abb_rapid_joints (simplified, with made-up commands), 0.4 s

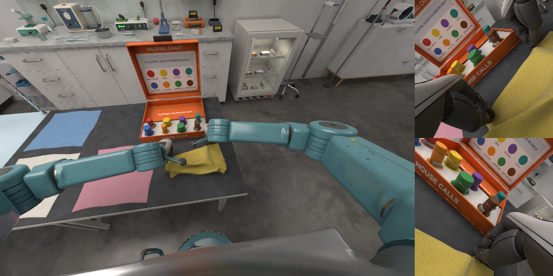R joints 69 25 -86 100 26 -78 80, 524 -69 14, 0 0 -100, 100 0 0, 0, tips 15 46 123, 22 49 125, 5 45 124. L joints 66 35 -87 117 22 -83 85, 464 102 15, 0 0 -100, -100 0 0, 0, tips 13 -44 123, 21 -47 124, 5 -48 124. Torso joints 277. Base. Head -8 52. Camera 153 -10 525, 61 -9 -79, -14 -99 0
T_ROB_R: MoveAbsJ [69.5,25.5,-85.7,100.5,26.2,-78.2,79.9], v10, fine, tool0;
T_ROB_R: g_MoveTo 0.0;
T_ROB_R: Set_thumb [14.6,45.8,123.2];
T_ROB_R: Set_index [21.8,49.4,125.4];
T_ROB_R: Set_middle [5.4,44.8,124.4];
T_ROB_L: MoveAbsJ [65.6,34.8,-86.7,116.9,21.9,-83.5,84.6], v10, fine, tool0;
T_ROB_L: g_MoveTo 0.0;
T_ROB_L: Set_thumb [12.9,-44.2,123.0];
T_ROB_L: Set_index [21.1,-46.5,124.4];
T_ROB_L: Set_middle [4.7,-48.0,123.9];
Set_torso [277.4];
Set_base [0.0,0.0,0.0];
Set_head [-7.9,52.0];

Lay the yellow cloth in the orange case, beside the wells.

T_ROB_R: MoveAbsJ [69.3,25.4,-85.8,100.0,26.1,-77.7,79.8], v10, fine, tool0;
T_ROB_R: g_MoveTo 0.3;
T_ROB_R: Set_thumb [19.1,71.8,109.8];
T_ROB_R: Set_index [18.4,27.6,114.1];
T_ROB_R: Set_middle [5.1,36.9,119.3];
T_ROB_L: MoveAbsJ [66.2,34.0,-85.9,112.9,23.2,-81.1,82.5], v50, fine, tool0;
T_ROB_L: Set_thumb [18.5,-70.7,108.9];
T_ROB_L: Set_index [18.7,-27.5,114.3];
T_ROB_L: Set_middle [5.0,-40.1,119.2];
Set_base [0.1,0.0,0.0];
